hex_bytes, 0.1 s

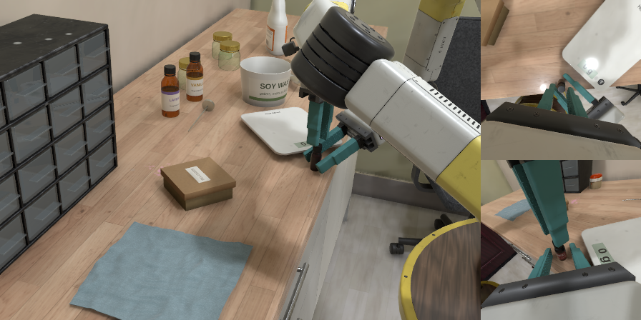R 185 581 1078, -79 50 -36, -41 0 91, 42. L 182 523 1077, 0 100 0, 61 0 79, 29. Camera 602, 2 48 88, 100 -4 0

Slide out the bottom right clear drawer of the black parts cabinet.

8008008008008008009DA87F7537988008397EBBCF
